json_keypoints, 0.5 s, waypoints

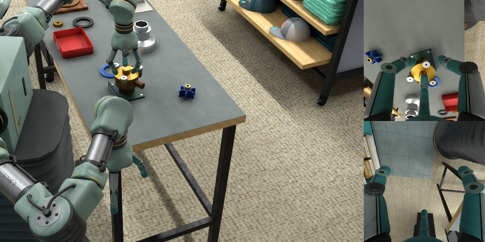R 386 -235 190, 0 0 -100, 0 100 0, 142, tips 0 -82 147, 71 41 147, -71 41 147. L 377 339 164, 1 -1 -100, -81 -58 0, 48, tips 0 39 147, 25 -14 147, -25 -14 147. Base. Camera 478 -1132 1162, 6 76 -64, 100 -3 5
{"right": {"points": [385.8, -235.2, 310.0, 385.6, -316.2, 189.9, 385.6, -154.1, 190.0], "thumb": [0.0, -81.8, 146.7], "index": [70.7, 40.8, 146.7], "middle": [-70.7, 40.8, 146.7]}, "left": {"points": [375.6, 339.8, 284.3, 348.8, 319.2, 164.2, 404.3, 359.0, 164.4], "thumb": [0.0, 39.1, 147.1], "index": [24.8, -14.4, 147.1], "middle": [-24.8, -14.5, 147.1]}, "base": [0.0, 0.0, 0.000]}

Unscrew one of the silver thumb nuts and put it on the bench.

{"right": {"points": [385.7, -235.1, 310.0, 385.7, -316.0, 190.0, 385.6, -153.9, 190.1]}, "left": {"points": [367.5, 373.1, 255.2, 344.8, 363.9, 135.2, 390.4, 382.6, 135.3], "thumb": [0.0, 22.5, 145.3], "index": [16.2, -9.3, 143.5], "middle": [-15.8, -9.3, 143.5]}, "base": [-0.1, 0.2, 0.000]}
